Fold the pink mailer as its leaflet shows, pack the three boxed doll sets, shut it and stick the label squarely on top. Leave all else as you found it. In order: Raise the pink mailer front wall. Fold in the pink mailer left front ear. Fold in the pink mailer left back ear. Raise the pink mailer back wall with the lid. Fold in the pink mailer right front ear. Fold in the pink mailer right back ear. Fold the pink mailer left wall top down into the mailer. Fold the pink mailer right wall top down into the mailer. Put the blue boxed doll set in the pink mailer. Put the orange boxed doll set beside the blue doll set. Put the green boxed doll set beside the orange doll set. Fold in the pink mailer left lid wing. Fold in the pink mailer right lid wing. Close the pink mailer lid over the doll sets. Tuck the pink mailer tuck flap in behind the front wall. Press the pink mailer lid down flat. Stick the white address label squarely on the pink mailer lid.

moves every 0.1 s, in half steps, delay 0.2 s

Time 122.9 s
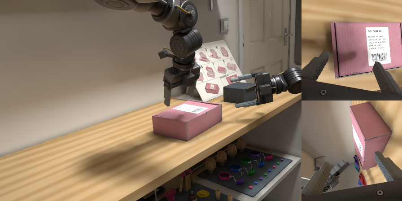C515 R574566509402516509516599499088e692529536 L514562482492588547589484544088e478477404

R546480537 L446486456512518495500
R521492515 L476492481
hold
R500502504500500500500
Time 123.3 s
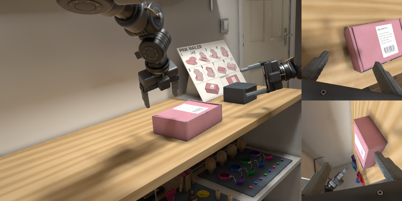C515 R585561518402521507521598498088e702516538 L502558471504583555593477528088e472478381

hold
hold
R499498497
hold
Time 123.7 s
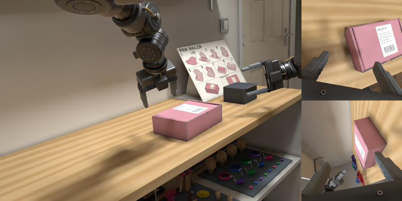C515 R585561518402521507521598498088e702516538 L502558471504584555593477528088e472478381

hold
hold
hold
hold
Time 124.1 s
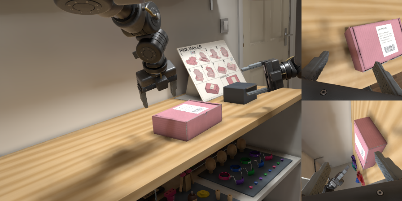C515 R585561518402521507521598498088e702516538 L502558471504584555593477528088e472478381

hold
hold
hold
hold
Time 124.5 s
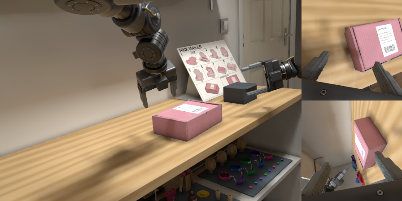C515 R585561518402521507521598498088e702516538 L502558471504584555593477528088e472478381

hold
hold
hold
hold
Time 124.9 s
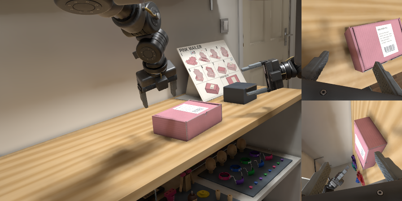C515 R585561518402521507521598498088e702516538 L502558471504584555593477528088e472478381

done
